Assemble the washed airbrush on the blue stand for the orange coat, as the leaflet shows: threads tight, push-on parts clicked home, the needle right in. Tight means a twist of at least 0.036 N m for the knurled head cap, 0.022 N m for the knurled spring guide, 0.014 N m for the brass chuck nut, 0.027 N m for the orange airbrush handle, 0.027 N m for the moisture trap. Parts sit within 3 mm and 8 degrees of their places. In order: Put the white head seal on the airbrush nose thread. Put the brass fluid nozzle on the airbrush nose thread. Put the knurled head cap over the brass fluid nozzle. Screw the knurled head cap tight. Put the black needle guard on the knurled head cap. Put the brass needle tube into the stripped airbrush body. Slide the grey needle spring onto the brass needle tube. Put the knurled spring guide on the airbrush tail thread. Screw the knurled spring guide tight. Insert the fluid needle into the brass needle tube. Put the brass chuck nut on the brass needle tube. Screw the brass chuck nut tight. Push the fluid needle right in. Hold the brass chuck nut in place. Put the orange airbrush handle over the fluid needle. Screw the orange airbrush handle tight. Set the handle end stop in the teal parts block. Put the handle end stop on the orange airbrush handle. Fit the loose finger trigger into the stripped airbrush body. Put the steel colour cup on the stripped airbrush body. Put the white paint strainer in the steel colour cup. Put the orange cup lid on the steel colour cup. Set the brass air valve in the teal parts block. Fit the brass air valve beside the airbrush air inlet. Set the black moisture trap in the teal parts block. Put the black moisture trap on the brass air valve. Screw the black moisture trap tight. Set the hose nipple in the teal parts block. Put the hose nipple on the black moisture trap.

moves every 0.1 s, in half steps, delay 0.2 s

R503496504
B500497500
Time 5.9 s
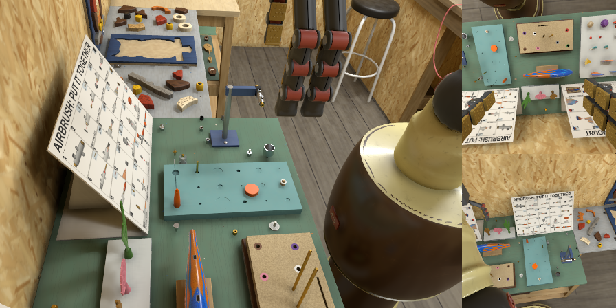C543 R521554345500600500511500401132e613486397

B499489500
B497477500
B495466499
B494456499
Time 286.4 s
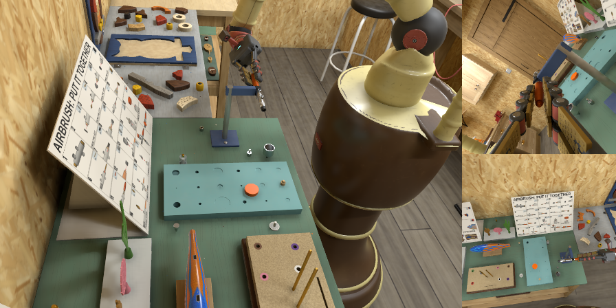C543 R531637476514500401447585493013e555539525

R502496496515500388500
R502496496515500388500
R502496496515500388500
R502496496515500388500
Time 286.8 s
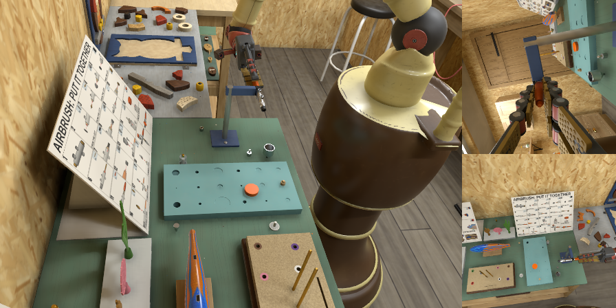C543 R531637476513500401523597503013e554539525

R502496496514500394515
R504496497508500431509
R504496497505500471500
hold
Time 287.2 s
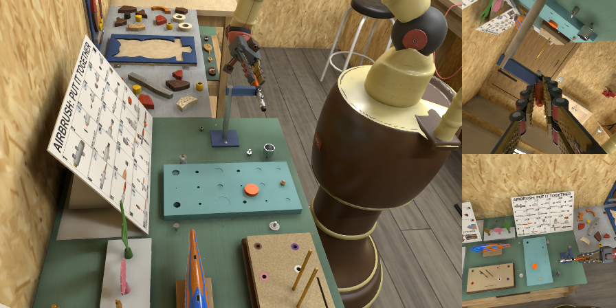C543 R531637476513500401583555511013e553538526

hold
hold
R500498500498500508500
R500498500494500546500
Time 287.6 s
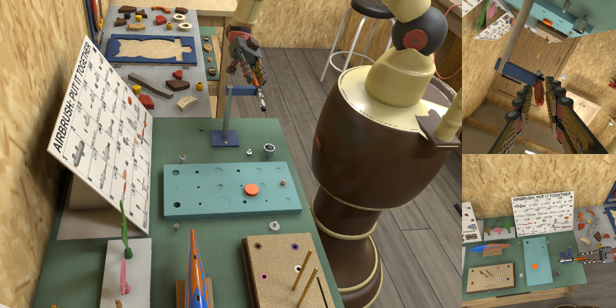C543 R531636476513500401586550512022e553538526

R503496499488500587500
R504496497485500612500
R504496497484500619500
R503496499484500619500
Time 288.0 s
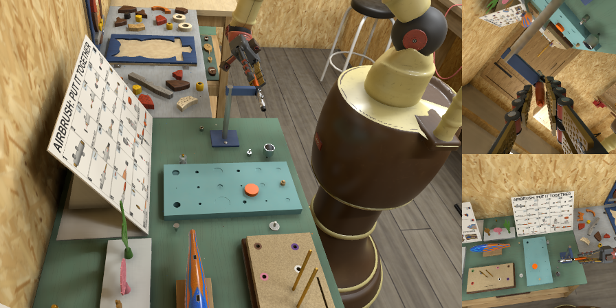C543 R531636476513500401559580508022e553538526

R503496499485500617500
R503498499485500617500
R504498497487500618500
R504498497487500618500
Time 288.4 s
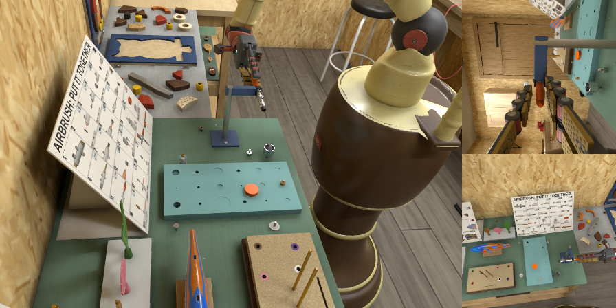C543 R531636476513500401482598497022e554539525

R503496499484500619500
R503498499484500619500
R503498499485500617500
R504498497485500617500
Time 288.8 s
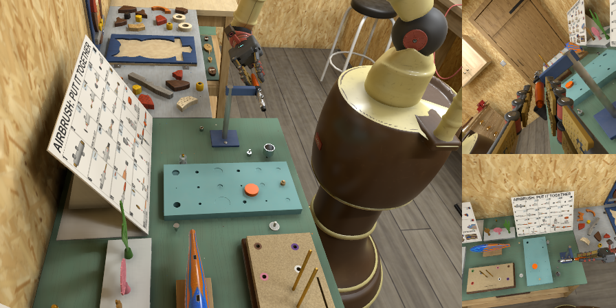C543 R531636476513500401415552489022e556539524

R501498498485500617500
R501498498487500618500
R501496498487500618500
R504496497485500617500
